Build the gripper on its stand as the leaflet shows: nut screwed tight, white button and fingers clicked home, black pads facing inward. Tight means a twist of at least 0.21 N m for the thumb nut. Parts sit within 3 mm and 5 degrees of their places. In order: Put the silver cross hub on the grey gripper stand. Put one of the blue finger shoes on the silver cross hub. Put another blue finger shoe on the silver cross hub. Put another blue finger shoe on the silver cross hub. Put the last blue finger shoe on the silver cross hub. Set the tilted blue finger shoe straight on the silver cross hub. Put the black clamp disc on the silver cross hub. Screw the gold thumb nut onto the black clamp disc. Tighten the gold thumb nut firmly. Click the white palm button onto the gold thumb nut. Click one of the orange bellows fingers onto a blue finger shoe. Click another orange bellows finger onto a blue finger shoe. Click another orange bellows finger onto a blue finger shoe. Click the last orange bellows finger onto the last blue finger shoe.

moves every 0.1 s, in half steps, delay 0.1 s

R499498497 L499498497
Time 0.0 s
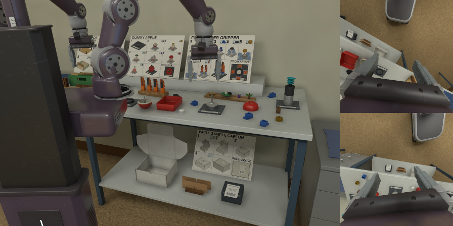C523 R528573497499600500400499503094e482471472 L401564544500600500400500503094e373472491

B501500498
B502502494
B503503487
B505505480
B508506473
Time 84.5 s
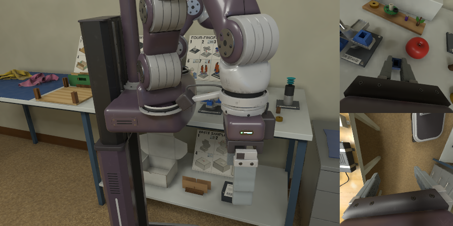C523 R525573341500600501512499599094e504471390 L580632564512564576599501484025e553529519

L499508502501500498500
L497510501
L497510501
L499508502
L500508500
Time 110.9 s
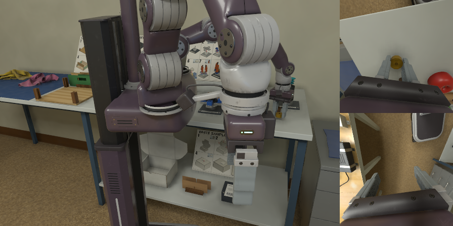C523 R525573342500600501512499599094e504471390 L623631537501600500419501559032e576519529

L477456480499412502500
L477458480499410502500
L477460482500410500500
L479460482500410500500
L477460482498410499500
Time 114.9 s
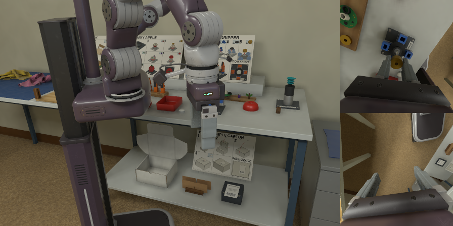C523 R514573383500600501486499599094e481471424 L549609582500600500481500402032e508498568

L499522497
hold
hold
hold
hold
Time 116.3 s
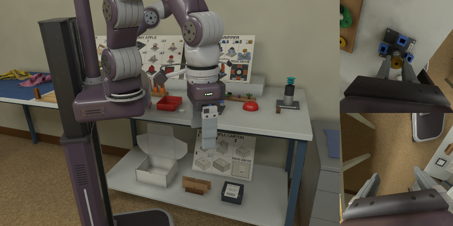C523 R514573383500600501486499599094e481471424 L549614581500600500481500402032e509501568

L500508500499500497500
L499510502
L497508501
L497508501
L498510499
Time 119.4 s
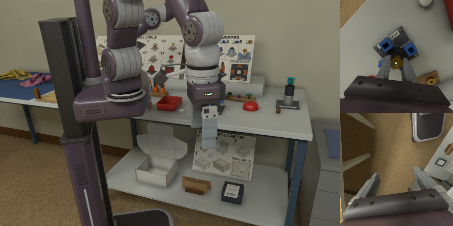C523 R514573383500600501486499599094e481471424 L550621582501600500481501598032e512506569

L494502500501608503500
L494502500502608501500
L493502502500608500500
L493502502502608501500
L493502502502608501500
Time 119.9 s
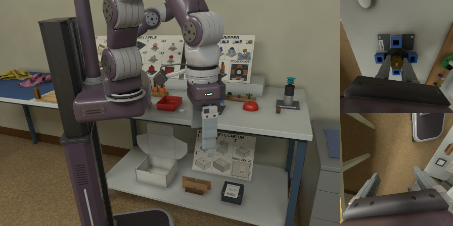C523 R514573383500600501486499599094e481471424 L550621582501600499571500571031e512507569

L496502501500608500500
L496500501500608500500
L496500501502608501500
L496500501502608501500
L496500501500608500500
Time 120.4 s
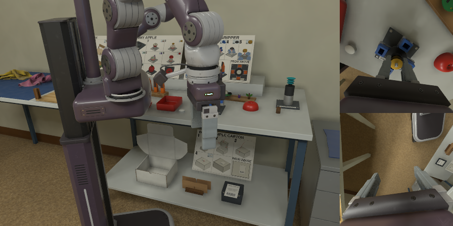C523 R514573383500600501486499599094e481471424 L550621582500600500598500480030e512507569

L496500501500608500500
L494500500500600500500
L494500500500564500500
L494500500500526500500
hold
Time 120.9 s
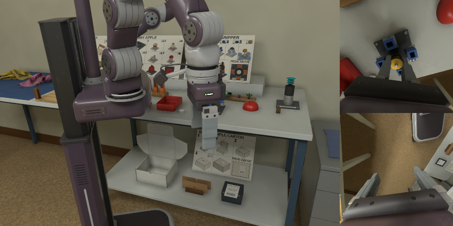C523 R514573383500600501486499599094e481471424 L550621582500600499556499417030e511507569

hold
L497498501
hold
hold
hold
R497498501
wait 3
L497498501500500500513
hold
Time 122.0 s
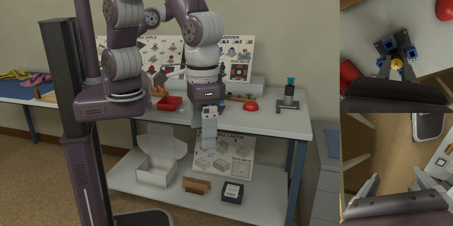C523 R514573383500600501486499599094e481471424 L550621582500600499556499417038e512507569

L496500501
hold
hold
L498500499500472500500
L498500499500426500500
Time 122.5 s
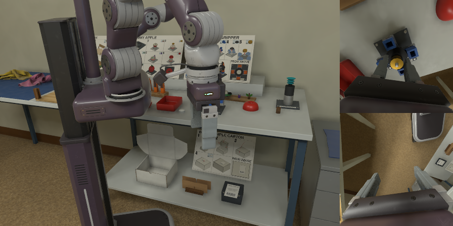C523 R514573383500600501486499599094e481471424 L549622581500600500568500426043e512507569

L497498501500398500500
L497498501500390500500
L497498501500388500500
L500498500500388500500
L500498500500388500500
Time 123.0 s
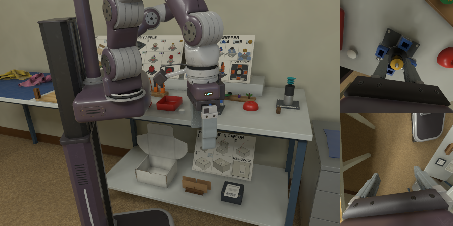C523 R514573383500600501486499599094e481471424 L549621582500600500600500509043e511507569

L497500501500388500500
L496500501500388500500
L497498501500390500500
L498498499498390499500
L498498499498390499500
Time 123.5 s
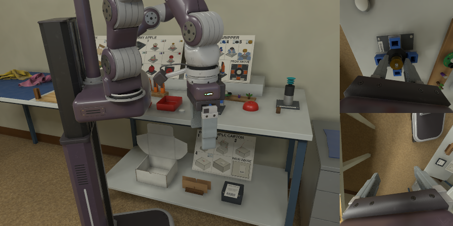C523 R514573383500600501486499599094e481471424 L549622581501600500534500594043e511507569

L497500501500388500500
L497498501500388500500
L497498501498388499500
L497498501498388499500
L499498502500388500500
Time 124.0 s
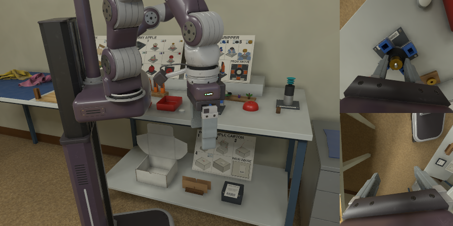C523 R514573383500600501486499599094e481471424 L549622582500600500444501583043e511507569

L500498500500390500500
L498498499500388500500
L498498499498388499500
L497498501498388499500
L497500501500388500500
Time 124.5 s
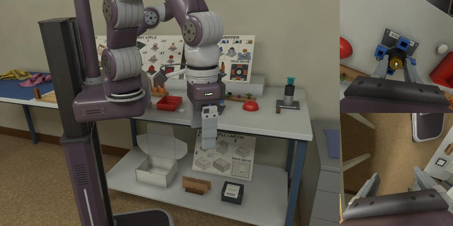C523 R514573383500600501486499599094e481471424 L549621581500600499400500495043e511507569

L497500501500388500500
L498498499500388500500
L499498502500388500500
L497498501500390500500
L497498501501390498500
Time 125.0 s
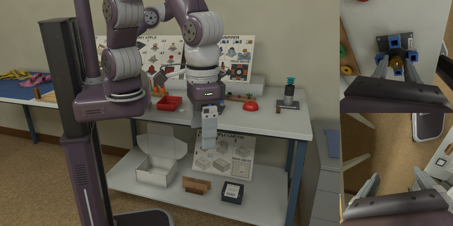C523 R514573383500600501486499599094e481471424 L549622582500600500453500412043e511508569

L498498499501388498500
L498500499500418500500
L498500499500462500500
L499498502500490500500
L499498502500500500460
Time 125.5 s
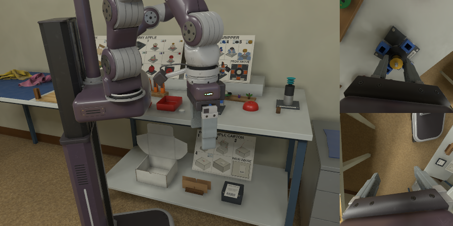C523 R514573383500600501486499599094e481471424 L549622581500600500510500401043e511507569

L497498501500500500460
L497498501500500500466
L497498501
hold
L497498501500530500500
L497498501500574500500
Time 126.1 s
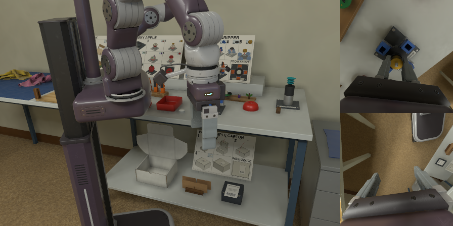C523 R514573383500600501486499599094e481471424 L549622581500600500508500400032e511508569

L497498501500602500500
L497498501500610500500
L497498501500612500500
L496498501500612500500
L496498499500612500500
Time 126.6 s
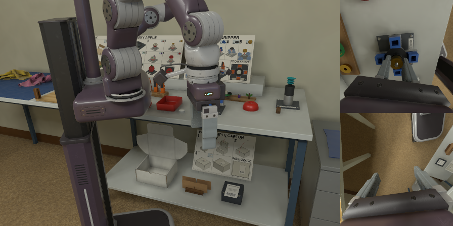C523 R514573383500600501486499599094e481471424 L549622582500600500424500435032e511508569

L496498499500612500500
L496498499500610500500
L496498499500612500500
Re500502500 L496498499500614500500e506496502
L496498499500614500500
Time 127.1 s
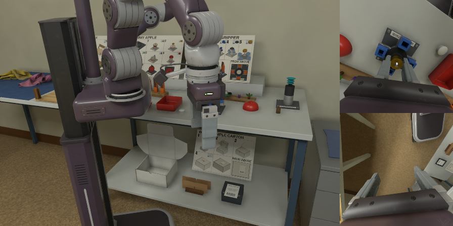C523 R514573383500600501486499599094e481471425 L550622582500600500409500542032e511507569

L496498501500612500500
L496498501501612498500
L494498500501612498500
L494498500500612500500
L494498500499612502500
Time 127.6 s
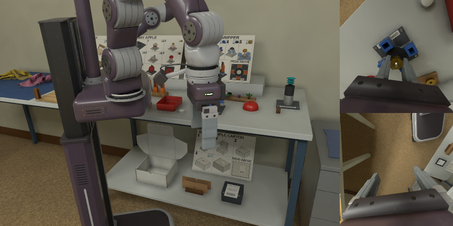C523 R514573383500600501486499599094e481471425 L550622582501600500490500599032e511507569

L494498500502612501500
L494498500502612501500
L494498500502612501500
L495498503502612501500
L495498503502612501500
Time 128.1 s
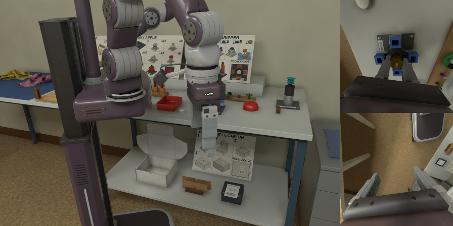C523 R514573383500600501486499599094e481471425 L550622581501600499574500568032e511507569

L495496503502612501500
L495496503502612501500
L495496503503612499500
L495496503503612499500
L495496503503610499500
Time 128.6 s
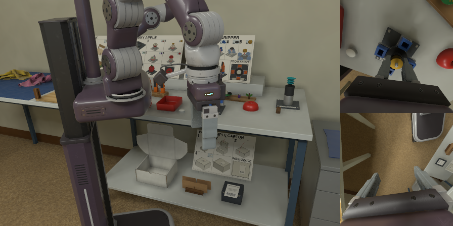C523 R514573383500600501486499599094e481471425 L550622581500600499596500471032e511507569

L497496501500610500500
L497496501500584500500
L497496501500540500500
hold
hold
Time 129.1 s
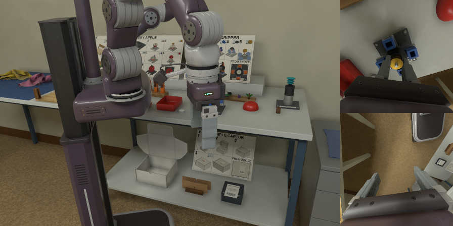C523 R514573383500600501486499599094e481471425 L549622581500600500555500416032e511508569

L497498501500498500511
L497498501500492500500
L497498501500454500500
L497500501500412500500
L497500501500392500500
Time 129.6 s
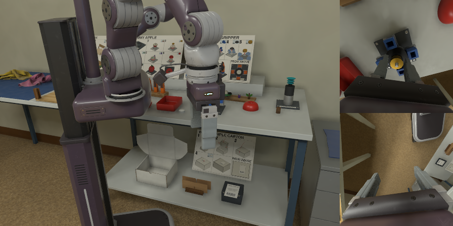C523 R514573383500600501486499599094e481472425 L549622582500600500573500431043e511508569

L498498499500388500500
L498498499500388500500
L497498501500388500500
L499498502500388500500
L499498502500388500500
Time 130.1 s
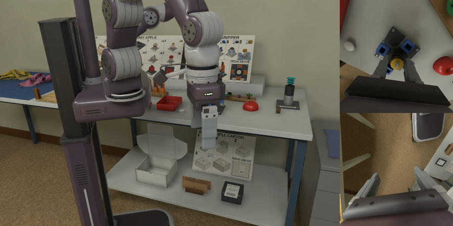C523 R514573383500600501486499599094e481472425 L549622582500600500596500527043e511508569

L498500499500390500500
L498498499500390500500
L498498499498388499500
L497498501498388499500
L497500501500386500500
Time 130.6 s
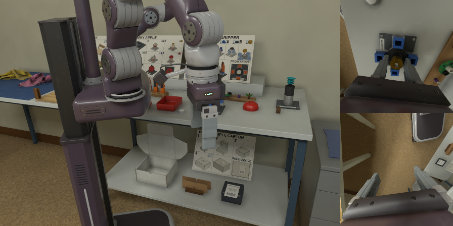C523 R514573383500600501486499599094e481472425 L549622581500600500526500597043e511508569

L497498501500390500500
L498498499500388500500
L497498501500388500500
L497500501498388499500
L497500501498388499500
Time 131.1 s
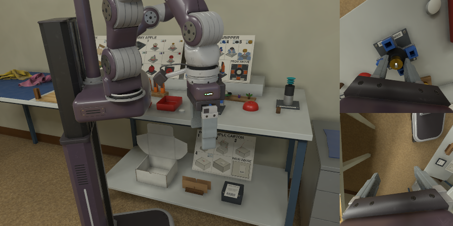C523 R514573383500600501486499599094e481472425 L549622582500600500423500564043e511508569

L497498501500388500500
L498498499500390500500
Re500502500 L500498500500388500500e506496502
L500498500500388500500
L497500501501388498500
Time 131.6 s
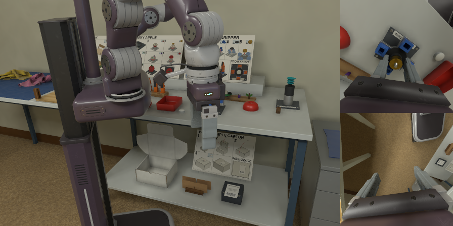C523 R514573383500600501486499599094e481472425 L549622581500600500406500467043e512507569

L497498501501388498500
L497498501498388499500
L497498501498388499500
L497500501500388500500
L500498500500396500500
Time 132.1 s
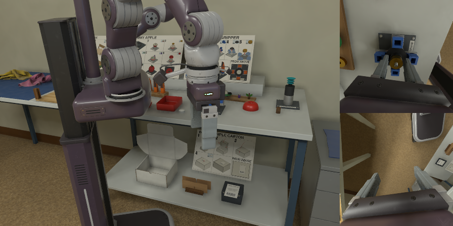C523 R514573383500600501486499599094e481472425 L549622582500600499471499404043e511507569

L498498499500436500500
L498498499500476500500
hold
L497500501500500500460
L497500501500500500460
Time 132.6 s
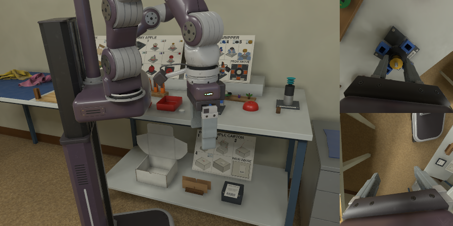C523 R514573383500600501486499599094e481472425 L549622581500600499510499401040e512507569

L497498501500500500468
hold
L497498501500508500500
L497498501500546500500
L497498501500588500500
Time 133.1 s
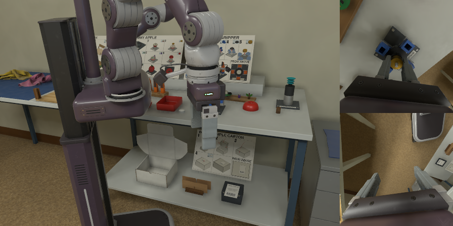C523 R514573383500600501486499599094e481472425 L549622582500600500497500400031e511507569

L497498501501610498500
L498498499501612498500
L498498499500612500500
L498498499502612501500
L498498499500610500500
